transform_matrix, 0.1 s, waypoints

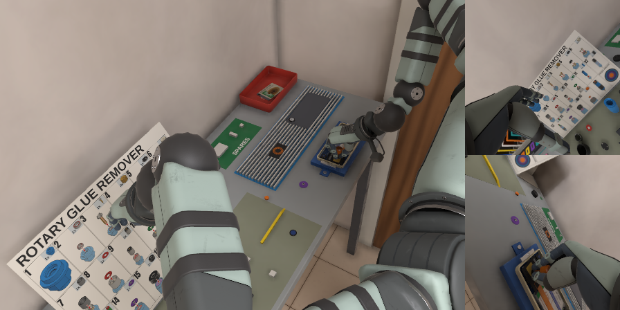R 362 -263 34, 11 -11 -99, 98 19 9, 0, tips 10 30 104, 19 41 105, 4 43 103, -8 36 47. L 465 296 331, 0 0 -100, -100 0 0, 81, tips 13 10 103, 18 -89 104, 3 -89 105, -11 -90 102. Base. Camera 90 514 879, 45 -54 -71, -83 -54 -11
right matrix: -0.179 0.978 0.109 0.362 0.976 0.190 -0.106 -0.263 -0.124 0.088 -0.988 0.034; gripper: 0.000; thumb: 0.010 0.030 0.104; index: 0.019 0.041 0.105; middle: 0.004 0.043 0.103; ring: -0.008 0.036 0.047
left matrix: 0.000 -1.000 0.000 0.465 -1.000 0.000 -0.001 0.296 0.001 0.000 -1.000 0.331; gripper: 0.081; thumb: 0.013 0.010 0.103; index: 0.018 -0.089 0.104; middle: 0.003 -0.089 0.105; ring: -0.011 -0.090 0.102
base: 0.000 0.000 0.000

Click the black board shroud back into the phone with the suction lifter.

right matrix: -0.174 0.962 0.211 0.360 0.981 0.189 -0.051 -0.269 -0.089 0.198 -0.976 0.031; thumb: 0.014 0.044 0.099; index: 0.018 0.036 0.102; middle: 0.004 0.039 0.102; ring: -0.008 0.035 0.048
left matrix: 0.000 -1.000 -0.001 0.469 -1.000 0.000 0.001 0.294 -0.001 0.001 -1.000 0.330
base: -0.001 0.001 0.001
